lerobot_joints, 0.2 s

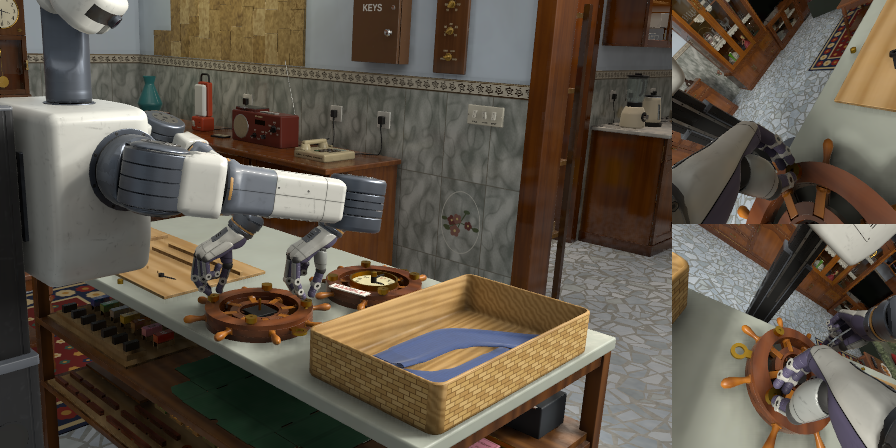R joints 79 20 -93 68 118 -93 -113, 512 -77 73, 0 1 -100, -93 36 0, 7, tips 15 36 125, 24 58 125, 6 58 125, -10 40 66, -21 39 59. L joints 87 17 -107 98 112 -97 -131, 379 71 72, 1 0 -100, 86 -51 0, 8, tips 15 -35 125, 24 -58 125, 7 -58 126, -10 -40 66, -22 -39 60. Torso joints 710. Base. Camera -483 -1149 599, 69 68 -25, 71 -70 3
{"right_j1.pos": 79.2, "right_j2.pos": 20.1, "right_j3.pos": -93.4, "right_j4.pos": 67.6, "right_j5.pos": 117.7, "right_j6.pos": -93.3, "right_j7.pos": -112.8, "right_grip.pos": 7, "right_thumb_x.pos": 15.3, "right_thumb_y.pos": 36.0, "right_thumb_z.pos": 124.5, "right_index_x.pos": 23.7, "right_index_y.pos": 57.8, "right_index_z.pos": 125.2, "right_middle_x.pos": 6.3, "right_middle_y.pos": 58.3, "right_middle_z.pos": 125.5, "right_ring_x.pos": -9.6, "right_ring_y.pos": 40.3, "right_ring_z.pos": 65.8, "right_little_x.pos": -21.1, "right_little_y.pos": 39.2, "right_little_z.pos": 59.4, "left_j1.pos": 86.7, "left_j2.pos": 16.7, "left_j3.pos": -107.3, "left_j4.pos": 97.8, "left_j5.pos": 112.2, "left_j6.pos": -96.6, "left_j7.pos": -130.9, "left_grip.pos": 8, "left_thumb_x.pos": 14.9, "left_thumb_y.pos": -35.4, "left_thumb_z.pos": 124.9, "left_index_x.pos": 23.8, "left_index_y.pos": -57.6, "left_index_z.pos": 125.1, "left_middle_x.pos": 6.5, "left_middle_y.pos": -58.3, "left_middle_z.pos": 125.5, "left_ring_x.pos": -9.8, "left_ring_y.pos": -39.9, "left_ring_z.pos": 65.9, "left_little_x.pos": -21.6, "left_little_y.pos": -39.1, "left_little_z.pos": 59.8, "t1.pos": 710.0, "forward.pos": 0.0, "left.pos": 0.0, "turn_left.pos": 0.0}

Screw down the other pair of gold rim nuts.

{"right_j1.pos": 81.0, "right_j2.pos": 13.1, "right_j3.pos": -96.9, "right_j4.pos": 63.3, "right_j5.pos": 112.1, "right_j6.pos": -104.2, "right_j7.pos": -133.9, "right_grip.pos": 7, "right_thumb_x.pos": 15.4, "right_thumb_y.pos": 36.2, "right_thumb_z.pos": 124.5, "right_index_x.pos": 23.8, "right_index_y.pos": 58.0, "right_index_z.pos": 125.2, "right_middle_x.pos": 6.6, "right_middle_y.pos": 57.6, "right_middle_z.pos": 125.2, "right_ring_x.pos": -9.6, "right_ring_y.pos": 40.4, "right_ring_z.pos": 65.8, "right_little_x.pos": -20.9, "right_little_y.pos": 39.2, "right_little_z.pos": 59.5, "left_j1.pos": 84.8, "left_j2.pos": 23.6, "left_j3.pos": -104.7, "left_j4.pos": 98.1, "left_j5.pos": 117.2, "left_j6.pos": -87.6, "left_j7.pos": -114.0, "left_grip.pos": 8, "left_thumb_x.pos": 14.6, "left_thumb_y.pos": -34.9, "left_thumb_z.pos": 124.8, "left_index_x.pos": 23.8, "left_index_y.pos": -58.2, "left_index_z.pos": 125.1, "left_middle_x.pos": 6.5, "left_middle_y.pos": -58.2, "left_middle_z.pos": 125.1, "left_ring_x.pos": -9.9, "left_ring_y.pos": -39.9, "left_ring_z.pos": 65.5, "left_little_x.pos": -21.0, "left_little_y.pos": -39.1, "left_little_z.pos": 59.0, "t1.pos": 710.7, "forward.pos": 0.0, "left.pos": 0.0, "turn_left.pos": 0.0}
